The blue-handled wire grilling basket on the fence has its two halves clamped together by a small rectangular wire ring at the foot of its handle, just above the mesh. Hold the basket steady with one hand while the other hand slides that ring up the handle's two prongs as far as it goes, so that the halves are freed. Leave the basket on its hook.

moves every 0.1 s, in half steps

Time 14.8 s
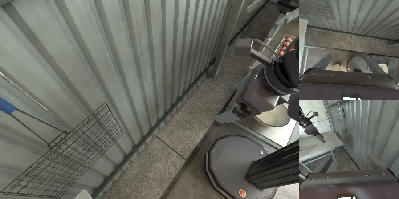C555 R585577378413534463461502592110e681603443 L543592304474593525561495579110e597550222

R503498499500500500460 L503498499500500500486
R498502495 L498500495502500501500
R489508489 L487504489503500503500
R475518477500498500500 L470508479504500506500
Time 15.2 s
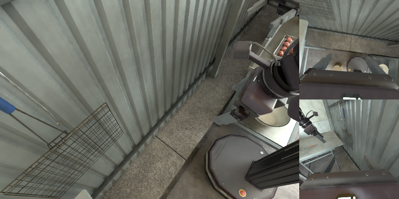C555 R583578376414534463461502592085e680603443 L541593302473592527561495579102e597551221

R458530464 L451512467506500511500
R442540456498498499500 L433516458509500514500
R433546447498496499500 L420518451513500516500
R429552446498496499500 L415520449512500518500
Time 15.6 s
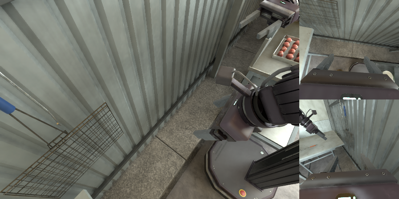C555 R576584370414534462460502592070e670606442 L526596293464586535562495578096e597560216

R494502504500500500500 L528496517494500493500e498480510
L570484541
hold
L501498503
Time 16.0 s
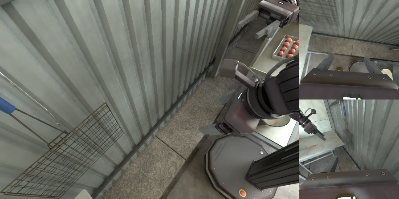C555 R575584371414534462460503592070e670606442 L532595297467589531562495578096e596557217

hold
R502504501501500498500
R506514511499502497500
R510532523496502494500
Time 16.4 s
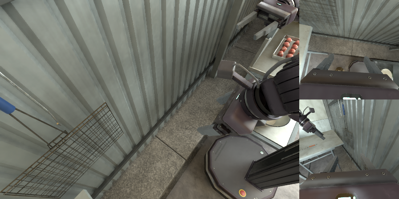C555 R575587373414535462461504592070e672607442 L531595296468589531562495578096e596557217

R515556534492500493500 L506498500
R507574526486500497500
R490582504480502503500
R470582479475504509500
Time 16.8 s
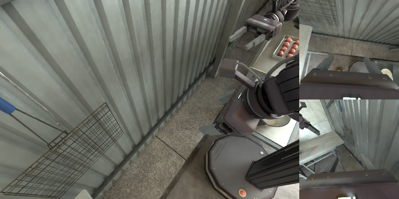C555 R574603376414531458462516591070e686619438 L532595297467589531562495578096e597558217

R456572459474506516500
R452562447482506519500
R458558438497500518500
R467552442507496516500
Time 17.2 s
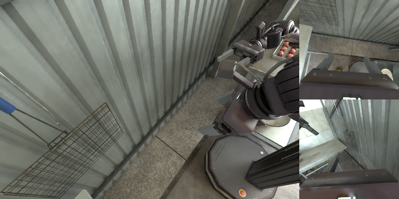C555 R565616366411517458461520590070e686638427 L531595296468589531562495578096e597558217

R476540458508496512500
R485524477505496509500
R497510492
hold
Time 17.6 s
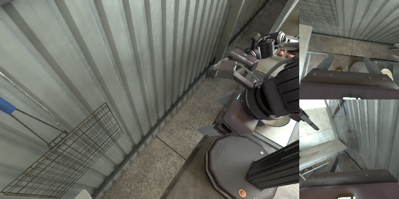C555 R561622360411513456458514590070e684644422 L531595296468589531562495578096e597558217

hold
hold
R503498499
hold
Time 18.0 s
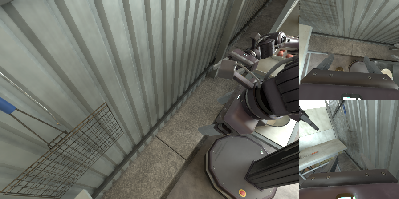C555 R561622360411513456458514590070e684644422 L531595296468589531562495578096e597558217

R504496500
hold
hold
hold
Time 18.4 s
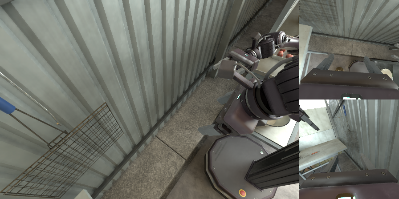C555 R561622360411513456458514590070e684644422 L531595296468589531562495578096e597558217

R500506496 L493502495501500503500
R495516491502498501500 L480504486504500506500
R483526484503496503500 L459508473507500509500
R471534476505496504500 L439514463510500513500
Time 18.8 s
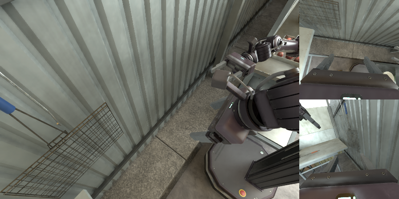C555 R558626358412513455456512589070e683646420 L524597292463586535562495578096e597561216

R459544468506498500500 L421518456510500517500
R451550466507498499500 L412520452512500520500
R449550467505498498500 L408522450513500520500
R448546469503498497500 L407520452513500520500
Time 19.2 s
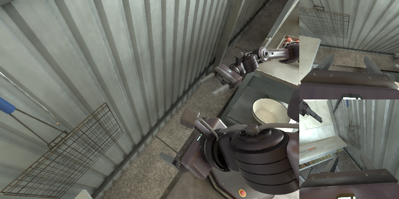C555 R546637350413516454454509589070e673651415 L504602282452577543563496578096e598569213

R446544468504498495500 L406518454513500520500
R444540467505498493500 L404518455515500521500
R440536467505498493500 L402518461515502521500
R436532470505496493500 L400518465513502520500
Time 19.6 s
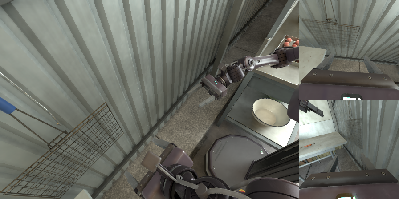C555 R534645344414521453453508588070e660653409 L484606274443565550564497577096e594574211

R434528472505496493500e428494469 L400518469513500520500
R434524472505496493500e427490467 L398518475513500520500
R435518470503496493500e425482468 L398516481513500520500
R432514471503496493500e423474467 L397514489515500521500
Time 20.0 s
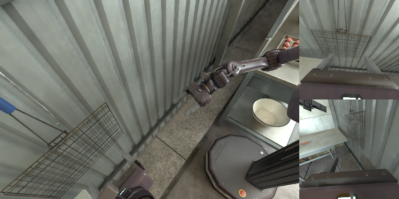C555 R516652336418528450450508587070e644651402 L458611267435549557565498576096e582580213

R431512473503494493500e424468463 L395512504515500521500
R431510473503494493500 L397512515513500520500
R439506476500496494500 L410508527512500518500
R448502479500498496500 L428504534510500517500
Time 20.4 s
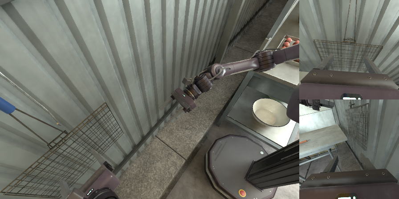C555 R501654330421533448448510585070e628643395 L436615271429534562566499575096e565586219

R467500485501498496500 L453498531508500512500
R484498491 L476494523505500509500
R496496499 L494494510
R503496499
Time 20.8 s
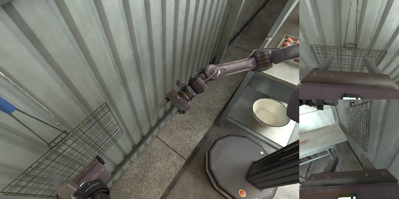C555 R497654329422534447447510584070e622639391 L431615275428529563566500575096e559588223

L504496501502498501500
hold
hold
hold
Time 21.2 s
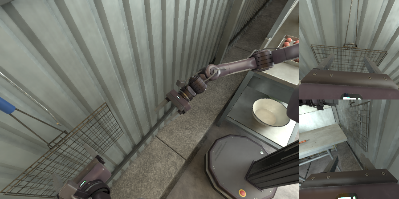C555 R497654328422534447447510584070e622639391 L430615275427528563565500576096e559588223

L504496500
R504498501 L506494500
R503498503 L507492499
hold
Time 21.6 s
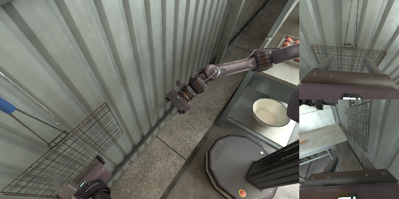C555 R497654329422534447447510584070e622639391 L431614275427528563565500576096e560588222

R504496501498500499500
R504498500
R504498500500500500500
hold
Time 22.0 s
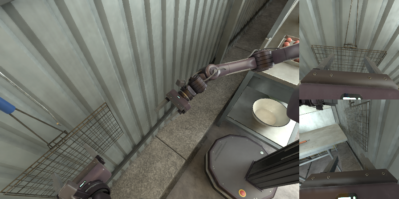C555 R497654329422534447447511584070e622639391 L431614275427528563565500576096e560588222

Re490482513
Re484466528
Re482460529
Re483458528
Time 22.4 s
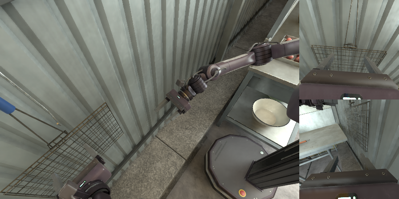C555 R497654329422534447447510584070e620634397 L431614275427528563565500576096e560588222

Re481454525
Re481454520
R501498498e484462509 L500498504
R497500497e485480494 L492498514
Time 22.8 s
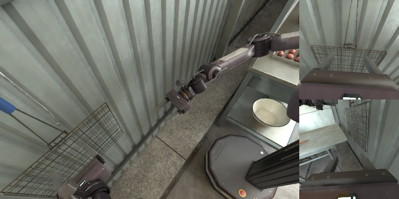C555 R496654328422534447447510584070e617625402 L430614275427528563565500576096e559588223

R490504492 L476500527
R481510488 L457504543
R475510486 L446508554
R475510486500498500500 L445510556498500499500
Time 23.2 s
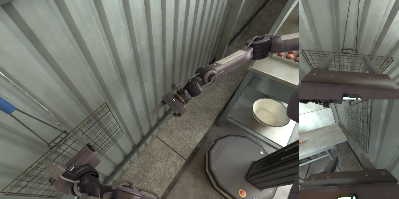C555 R491657326422534447447511584070e614623397 L420616285428529563566500576096e550592230

R479510487 L453508548
R487506490 L466506538
R492502493 L477504525500500500500
R496500494 L487500516
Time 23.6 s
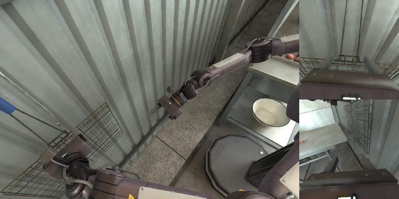C555 R487659324423534446446511584070e611622391 L411618293428529563566500575096e541595241

R500500496 L494500509
L501500503
hold
L506496502500500500460
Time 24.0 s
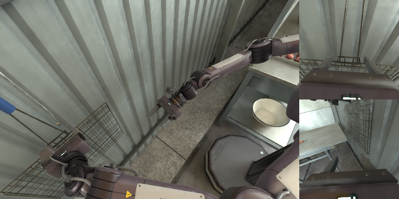C555 R487659323423534446446511584070e611622389 L410619294428529563566500575096e539595244

L506496500500500500460
L506496500499500502460
L504498500
L504498500500500500460
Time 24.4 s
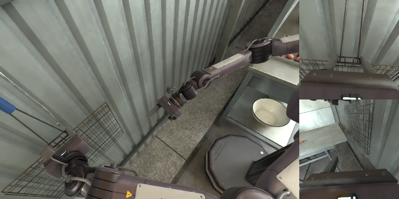C555 R487659323423534446446511584070e611622389 L410618294428529563566501575070e539595243

L504498500500500500490
L504498500500500500490
L506498502500500500490
L506498502
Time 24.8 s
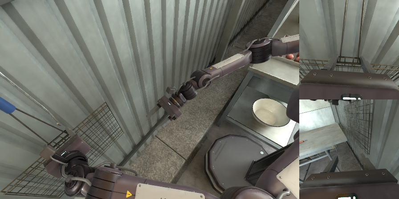C555 R487659323423534446446511584070e611622389 L410618294428529563566501575070e539595244

hold
hold
hold
hold
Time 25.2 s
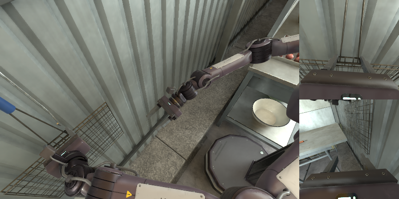C555 R487659323423534446446511584070e611622389 L410618294428529563566501575070e539595244

hold
hold
hold
L506500500
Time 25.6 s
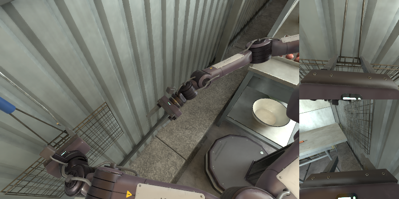C555 R487659323423534446446511584070e611622389 L410618294428529563566500575070e539595244

hold
hold
L504500501500500500500
hold
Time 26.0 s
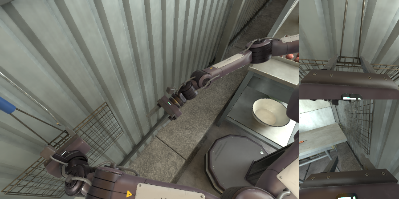C555 R487659323423534446446511584070e611622389 L411618294428529563566500575070e539595244

L508500501501502498500
L514500501501502496500
L524500505500506494500
L533498509504510491500
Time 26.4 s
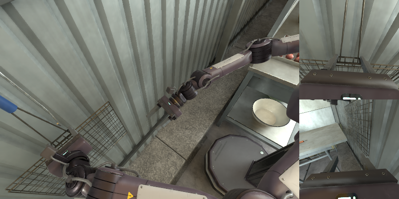C555 R487659323423534446446511584070e610622389 L414618295431531566568497573070e540595243

L541498512504512489500
L546496514505512487500
L549496513505514487500
L549494511505514487500
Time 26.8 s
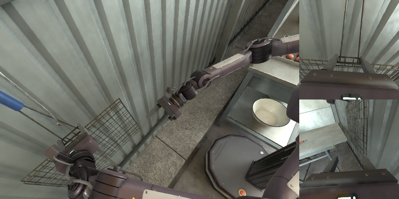C555 R487659323423534446446511584070e610622389 L423618297441535573574488566070e542594239

L548494508503514486500
R504498501500500500470 L546492508505514487500
L545492507505514487500
L538492507504512489500
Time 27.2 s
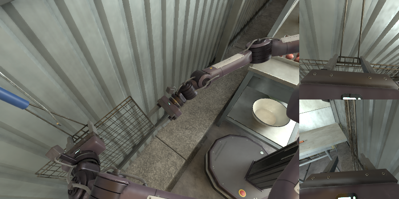C555 R487659324423534446446511584063e610622389 L432616298453537580579478557070e544592237

R504496500 L528494505503508493500
L521496502500504494500
L514498501
hold
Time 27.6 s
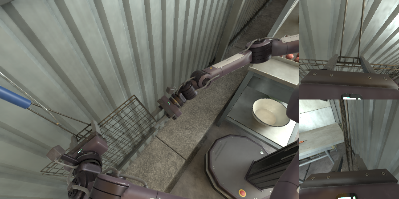C555 R487659323423534446446511584040e610622389 L434615299456538581580475555070e544592236

L506500502500502500500
R504498500499500502460 L506500502
hold
hold
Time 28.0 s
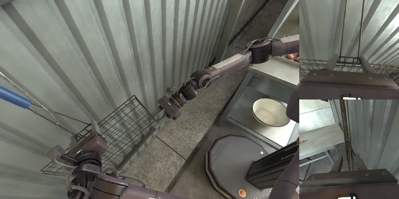C555 R487659323423534446446511584040e611622389 L434615299456537582580475554070e544592237

hold
hold
R504498501
hold
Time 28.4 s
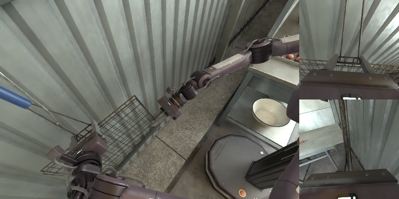C555 R487659323423534446446510584016e611622389 L434615299457538582580475554070e544592237

hold
hold
hold
L506494502
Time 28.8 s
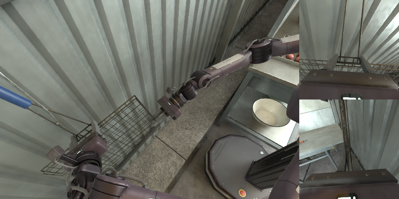C555 R487659323423534446446510584016e611622389 L434615299457538582580475554070e544592237

R506502502 L504488501
R506504502 L499476502
R507508503501500498500 L497466501
L497460501
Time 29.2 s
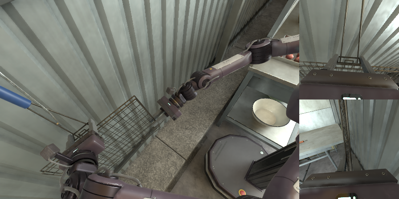C555 R486659323422533446446510584016e611622389 L433612298457538582581475554070e542591239

L496458500
R509506504 L496460500
L496466500
L497472501
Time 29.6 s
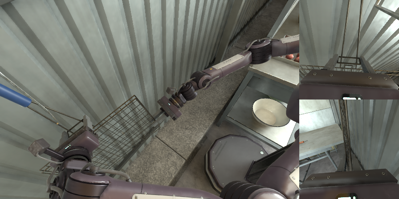C555 R486659323422533446446511584016e611622389 L432606299458540581581476554070e539588244

L499472497
hold
hold
hold
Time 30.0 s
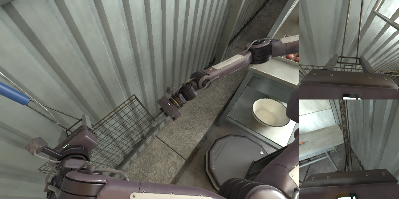C555 R486658323422532446446511584016e611622389 L432605299458540581581476554070e538587245

hold
R512514507503500497540 L503488497504496500500
R512514507503500497540 L503492497503498499500
R512512507503498497540 L506498496
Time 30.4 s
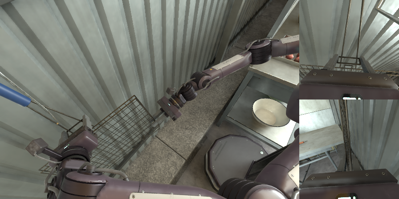C555 R486659323422532446447510584016e611623389 L432606299458540581580475554070e538587246

R512508507501498496540 L505498498502498501500
R511506504501500496540
R506496500502500501540 L507496503500500500500
R507496503502500501540 L504496501500498500500
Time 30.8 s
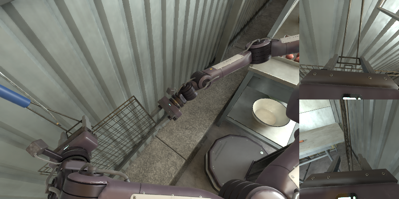C555 R487660324423534446446510584056e611623390 L431606298457540581580476555070e538588245

R511494504500500500540 L500498500499496502500
R514492508500500500540 L489502500500492506500
R520490510500500500540 L481502499499490508500
R523488513500500500540e506494522 L476504495496488509500
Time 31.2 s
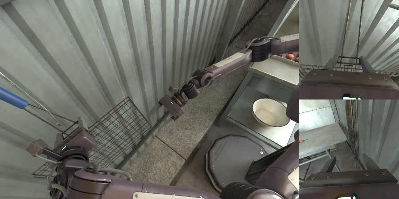C555 R490659325423534447446510584091e612623393 L426608298450539577578481560070e539589244

R526490517 L472502495495486513500
R526488517 L469502492495486513500
R526488515 L469500492497486514500
R526488515 L470500490497486512500
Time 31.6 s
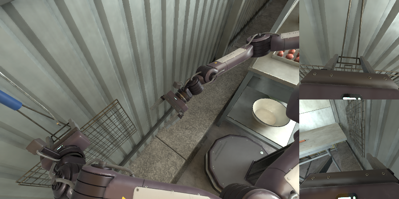C555 R495657329423534447447510584110e616623400 L417609296438535570572492569070e539591244

R525488512 L472500489496486511500
R522490511 L476496490496488511500
R518492509 L483494493498492510500
R514494508 L491494494499494504500
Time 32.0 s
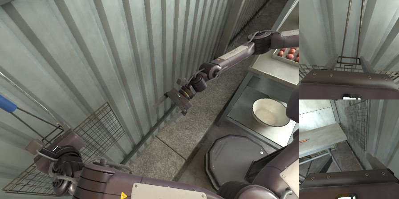C555 R498656331423534447446510584110e618623405 L411609294430532564567499574070e538592245

L497494497499496502500
R506496500
R506496500
hold
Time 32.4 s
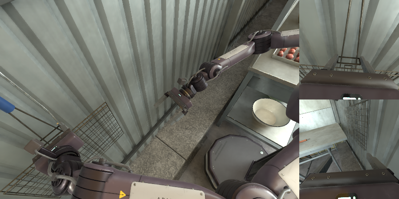C555 R499655332423535446446510584110e619623406 L410609294429532563566499575070e538592246

L507494499499500502500
hold
L506496500501500503522
hold
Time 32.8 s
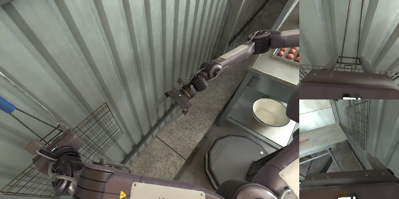C555 R499655332423534446446510584110e619623406 L410609294429532563566500575070e538593246

hold
hold
hold
hold
